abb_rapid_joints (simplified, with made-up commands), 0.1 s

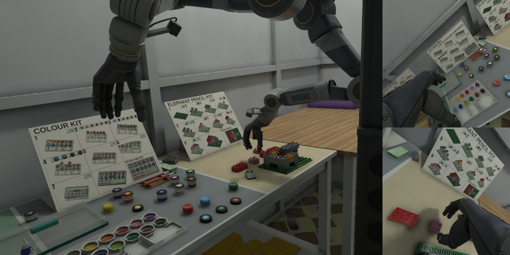R joints 24 -31 -12 111 -20 -45 23, 323 -254 68, 0 0 -100, 88 -48 0, 44, tips 15 17 124, 24 76 125, 6 77 125, -10 40 66, -21 39 60. L joints -2 102 102 113 -68 -98 -129, 362 400 330, 0 0 -100, -95 30 0, 96, tips 15 12 123, 21 -106 124, 4 -106 125, -13 -107 122, -28 -104 102. Torso joints 732. Base. Camera -95 856 422, 53 -82 -21, -85 -52 -9
T_ROB_R: MoveAbsJ [23.6,-30.9,-11.6,110.6,-19.7,-44.9,22.9], v10, fine, tool0;
T_ROB_R: g_MoveTo 44.1;
T_ROB_R: Set_thumb [14.8,17.3,124.4];
T_ROB_R: Set_index [23.7,76.2,125.5];
T_ROB_R: Set_middle [6.0,76.6,125.1];
T_ROB_R: Set_ring [-9.5,40.0,66.3];
T_ROB_R: Set_little [-20.9,38.6,59.6];
T_ROB_L: MoveAbsJ [-1.6,102.1,101.6,113.2,-67.7,-97.9,-128.7], v10, fine, tool0;
T_ROB_L: g_MoveTo 96.0;
T_ROB_L: Set_thumb [15.1,12.0,123.1];
T_ROB_L: Set_index [21.1,-105.7,124.2];
T_ROB_L: Set_middle [4.0,-106.2,125.3];
T_ROB_L: Set_ring [-12.5,-106.9,121.5];
T_ROB_L: Set_little [-28.1,-104.4,102.2];
Set_torso [732.3];
Set_base [0.0,0.0,0.0];

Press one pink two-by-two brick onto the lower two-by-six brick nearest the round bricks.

T_ROB_R: MoveAbsJ [23.8,-30.4,-11.7,108.4,-20.2,-43.3,23.6], v100, fine, tool0;
T_ROB_R: g_MoveTo 44.4;
T_ROB_R: Set_thumb [14.8,16.9,124.2];
T_ROB_R: Set_middle [6.0,76.7,125.1];
T_ROB_R: Set_ring [-9.6,40.1,66.5];
T_ROB_R: Set_little [-20.6,38.6,59.6];
T_ROB_L: Set_thumb [15.0,12.0,123.1];
Set_base [0.1,0.1,0.0];
